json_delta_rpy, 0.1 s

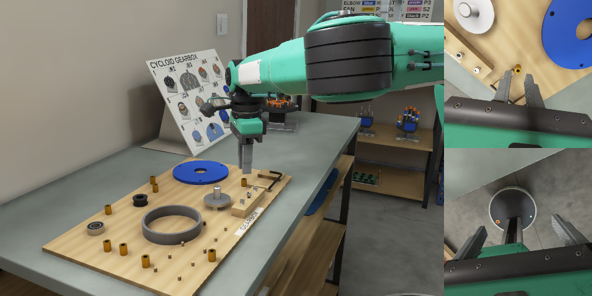R 347 -137 377, 0 1 -100, 0 -100 -1, 110. L 461 434 60, -1 0 -100, 77 -64 -1, 23. Base. Camera -23 1126 403, 59 -74 -33, -78 -62 0

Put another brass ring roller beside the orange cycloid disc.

{"left": {"position": {"x": 0.1, "y": 0.1, "z": -2.2}}}
